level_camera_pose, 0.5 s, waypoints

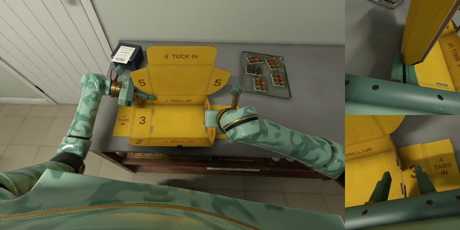R 152 452 256, 0 80 60, 100 -1 0, 47. L -84 469 350, 94 35 0, 1 -1 -100, 2. Base. Head 8 61. Camera 535, 0 87 49, 100 0 0
R538613314500580560600499500047 L479617338594535500501499400002 B500500500 E500500

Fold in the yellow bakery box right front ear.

R538628307500580559600499500047 L479619337593536501501499400000
